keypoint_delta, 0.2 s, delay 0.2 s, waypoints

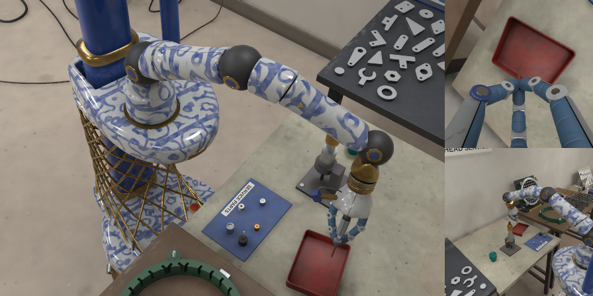R 294 1085 605, -17 93 -33, 42 37 83, 1, tips 0 -7 147, 8 4 147, -8 4 147. Base. Camera 1213, 2 78 62, 100 -2 0

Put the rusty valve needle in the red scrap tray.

R503539486495487479493491479t500504498i494497497m506497497 B500501500
